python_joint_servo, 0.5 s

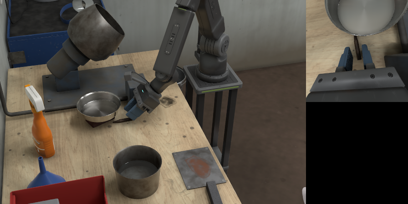R joints -41 22 123 85 -28 127, 369 201 936, 72 0 -70, 0 -100 0, 26. Camera 576 1381 1835, -19 -79 -58, -97 24 -1
arm.servo_j([-0.715, 0.377, 2.151, 1.484, -0.492, 2.215])
arm.gripper.move(0.026)

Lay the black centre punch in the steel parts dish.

arm.servo_j([-0.711, 0.431, 2.130, 1.421, -0.496, 2.285])
